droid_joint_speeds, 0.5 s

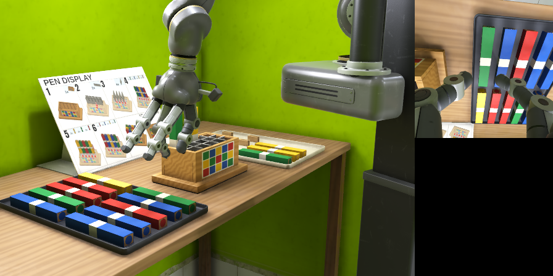R joints -25 30 33 133 -58 26 -18, 304 340 148, 9 8 -99, -39 92 4, 34, tips 0 -30 176, 30 124 157, 0 28 178, -30 124 158. Torso joints 837. Base. Camera -644 863 433, 82 -53 -24, -54 -84 0

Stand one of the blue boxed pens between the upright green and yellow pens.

[-0.67, 0.26, -0.34, -0.02, -0.77, -0.17, 1.20, 0.77, 0.000, 0.000, 0.000, 0.000, 0.000, 0.000, 0.000, 0.000, 0.000, 0.000, 0.000, 0.000, 0.000, 0.000, 0.000, 0.000]
